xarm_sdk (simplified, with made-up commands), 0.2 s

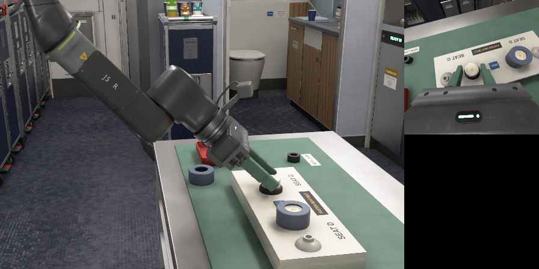R 574 218 61, 73 4 -68, 5 -100 0, 42. Camera 547 -599 416, -11 94 -32, 99 11 -1
arm.set_servo_cartesian([573.6, 218.1, 61.1, 179.7, -47.1, 3.1])
arm.set_gripper_position(326)

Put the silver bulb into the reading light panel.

arm.set_servo_cartesian([574.1, 217.4, 65.3, 179.7, -47.0, 3.2])
